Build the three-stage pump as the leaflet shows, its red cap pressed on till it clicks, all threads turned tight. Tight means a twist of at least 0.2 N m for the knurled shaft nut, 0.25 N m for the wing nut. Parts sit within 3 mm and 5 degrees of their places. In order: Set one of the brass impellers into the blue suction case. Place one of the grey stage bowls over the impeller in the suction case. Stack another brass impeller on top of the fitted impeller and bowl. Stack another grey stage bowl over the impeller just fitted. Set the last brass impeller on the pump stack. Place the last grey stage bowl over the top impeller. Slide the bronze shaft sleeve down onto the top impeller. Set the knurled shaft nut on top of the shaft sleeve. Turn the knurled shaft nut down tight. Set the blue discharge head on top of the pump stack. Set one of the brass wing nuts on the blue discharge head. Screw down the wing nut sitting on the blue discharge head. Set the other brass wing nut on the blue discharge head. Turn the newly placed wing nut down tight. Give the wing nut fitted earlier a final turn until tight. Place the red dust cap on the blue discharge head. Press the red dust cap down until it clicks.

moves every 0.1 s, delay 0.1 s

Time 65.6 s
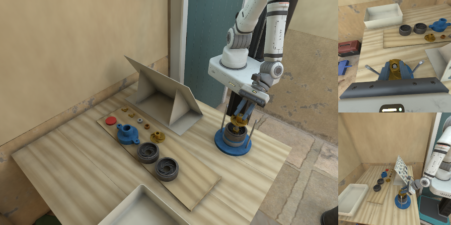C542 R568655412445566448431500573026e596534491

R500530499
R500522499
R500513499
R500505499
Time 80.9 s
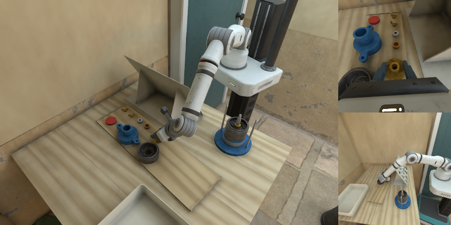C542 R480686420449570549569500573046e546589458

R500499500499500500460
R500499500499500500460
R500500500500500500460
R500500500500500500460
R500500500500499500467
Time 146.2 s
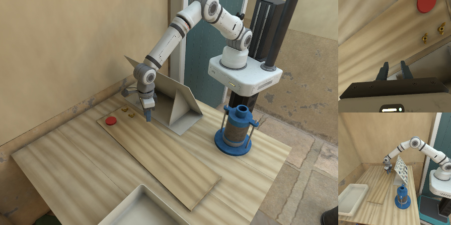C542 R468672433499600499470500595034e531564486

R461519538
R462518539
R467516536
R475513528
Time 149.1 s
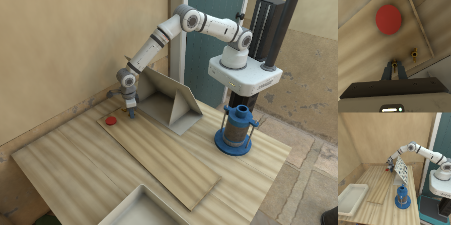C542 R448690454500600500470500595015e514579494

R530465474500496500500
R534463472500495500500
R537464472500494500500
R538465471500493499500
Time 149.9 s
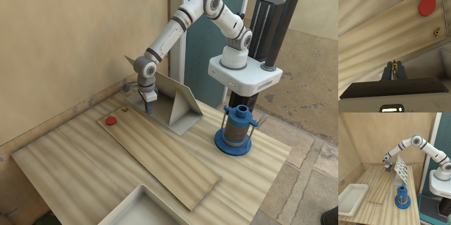C542 R474663433500600500456500590015e534559488

R540465476500491500500
R543467479500490499500
R546471482500491499500
R550477485500492500500
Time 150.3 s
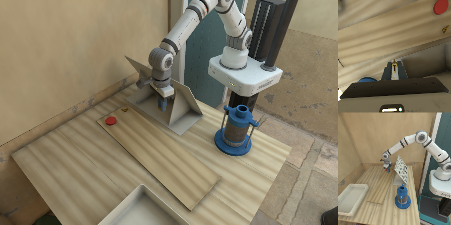C542 R490650423500600500445500583015e545551487

R553481488500492500500
R556486494500492500500
R557490499500493499500
R557495505500493499500
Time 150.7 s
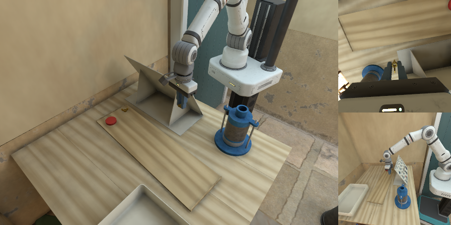C542 R510642418499600500436499577015e557543489

R557497509500492499500
R557499513500490500500
R556500514500489500500
R556500515500487500500
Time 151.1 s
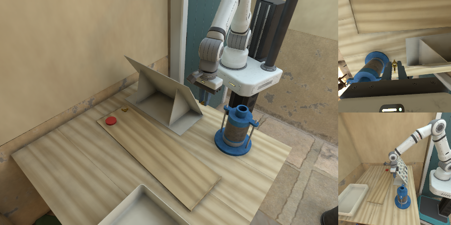C542 R533640421500600500428500569015e569535494

R553500514500486499500
R544500512500487499500
R532500509500490499500
R517500505
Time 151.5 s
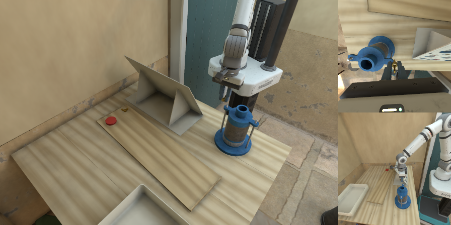C542 R554640426500600500416500555015e579530501

hold
hold
hold
R497506496500499500500
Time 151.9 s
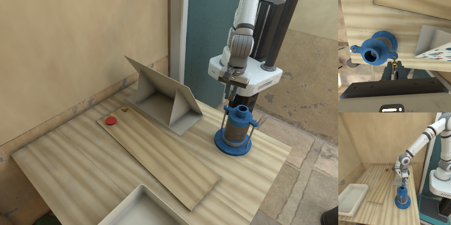C542 R558641428500600500414500551015e581529502

R496512493
R496514493
R498511497
R500508500
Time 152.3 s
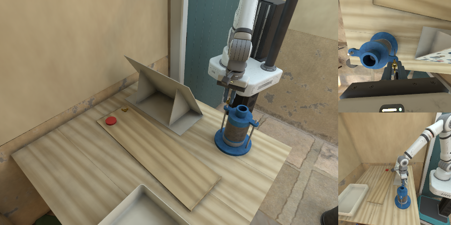C542 R557644426500600500413500550015e579531499

R501508501
R500509499
R500508500
hold
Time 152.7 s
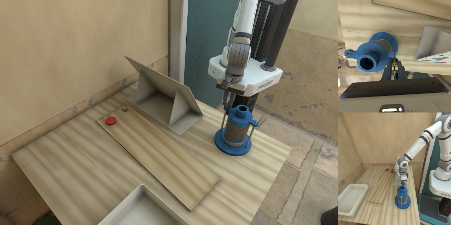C542 R557648426500600500413500550015e579532497

hold
R500503499500509500500
R500503499500519500500
R500503499500536500500
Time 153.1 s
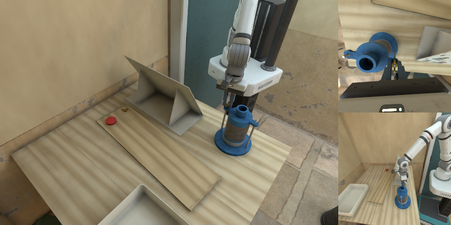C542 R557648426500600500415500553015e579532497

R500503499500549499500
R500502499500558499500
R500502499500560499500
R500502499500560499500
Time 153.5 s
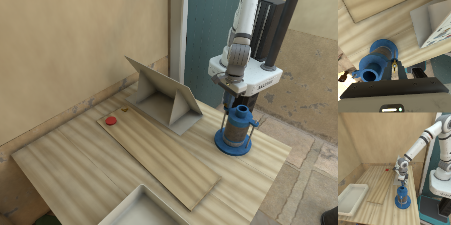C542 R557648426500600500460500591015e579532497

R500501499500560499500
R500501499500560499500
R500500498500560500500
R500500498500560500500
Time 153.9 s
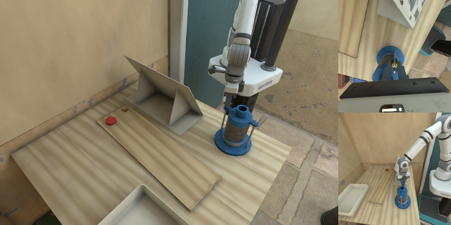C542 R557648426500600500539500592015e579532497

R500500498500558499500
R499500498500543499500
R499500498499525500500
R499500498499510500500
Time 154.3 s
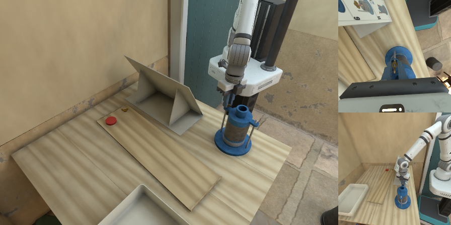C542 R557648426500600501591500542015e579532497

R499500498499504500500
hold
hold
R499500498500500500513
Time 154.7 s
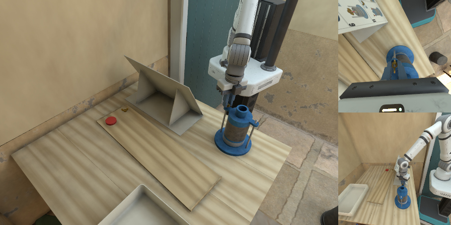C542 R557648426500600500594500534015e579532497

hold
hold
hold
R501497501
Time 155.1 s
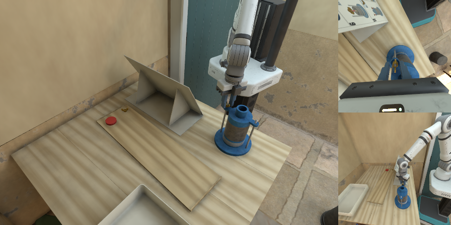C542 R557648425500600500594500534028e579532496

R501490501
R500484501
R497485497
R493492492500500500472
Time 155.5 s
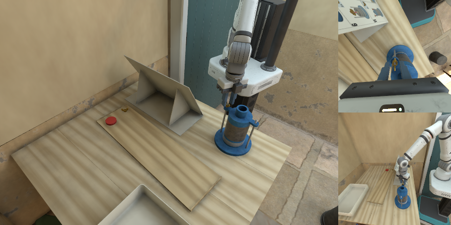C542 R557645426500600500594500534028e579531498

R491499489
R491502491
R492505498
R493508504
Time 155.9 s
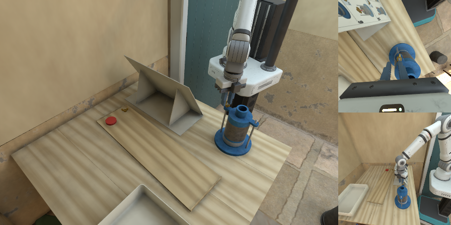C542 R554643422500600500594500534015e578532497

R494508510
R496504515
R503501520
R511500522
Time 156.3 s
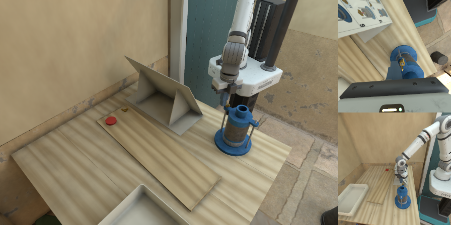C542 R552646425500600500594500534000e577532497

R521500515
R526500505
R525500492
R518500480
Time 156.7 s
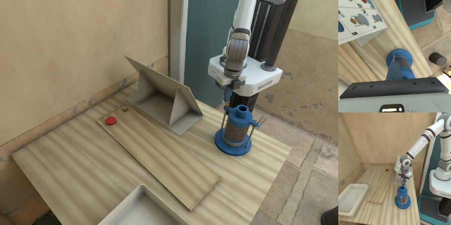C542 R558646431500600500594500534000e580530502

R505500473
R494500473
R482500481
R475500492
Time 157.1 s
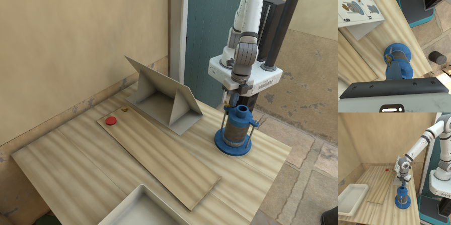C542 R561646423500600500594500534000e581532496

R473500505
R479500516
R491500525
R502500528
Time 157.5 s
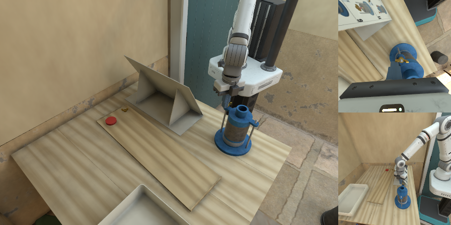C542 R552646423500600500594500534000e577533496

R515500523
R524500512
R527500499
R524500487
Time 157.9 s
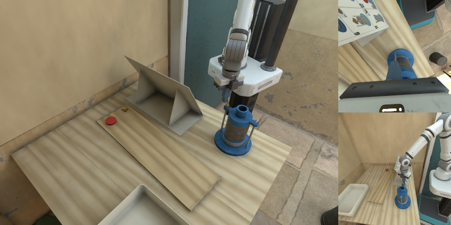C542 R556646431500600500594500534000e579530502

R513500477
R502500473
R488500476
R478500484
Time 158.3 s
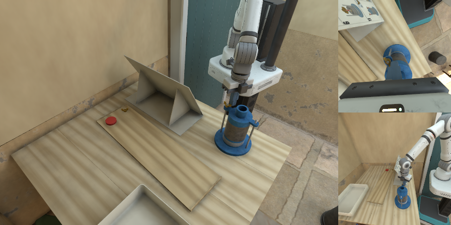C542 R562646424500600500594500534000e581532497

R473500497
R475500509
R484500522
R495500527
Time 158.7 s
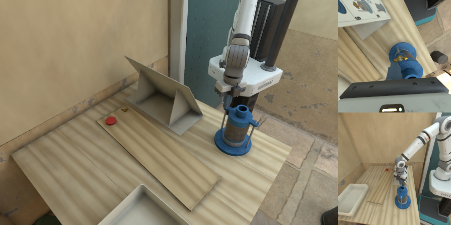C542 R553647422500600500594500534000e577534495

R508500526
R519500519
R526500506
R527500495
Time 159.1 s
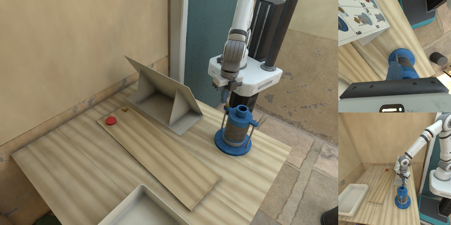C542 R555647431500600500594500534000e579530501

R519500481
R509500474
R496500473
R484500478
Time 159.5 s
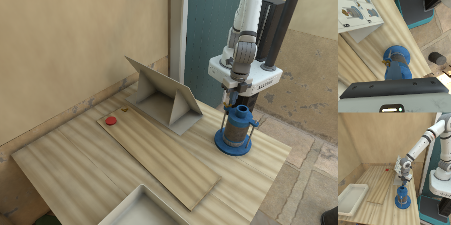C542 R562647426500600501594500534000e581531498

R475500490
R472500501
R478500515
R488500524
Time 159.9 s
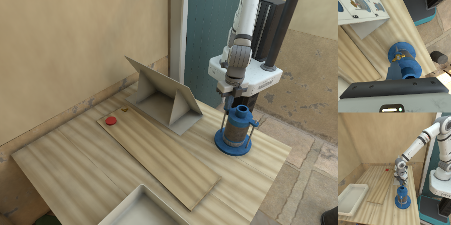C542 R555647421500600500594500534000e577534494

R501500527
R513500524
R523500514
R527500503
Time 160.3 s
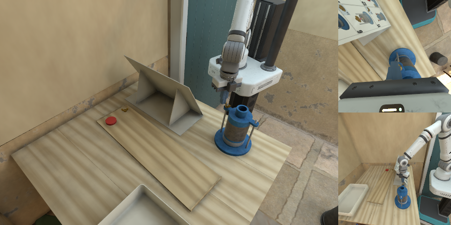C542 R553647430500600500594500534000e578531500

R524500489
R517500479
R506501476
R498499481
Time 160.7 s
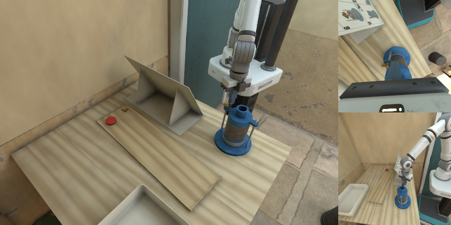C542 R562647428500600500594500534000e581531499

R495494491
R496489498499500500534
R495488504
R491491507500500500500
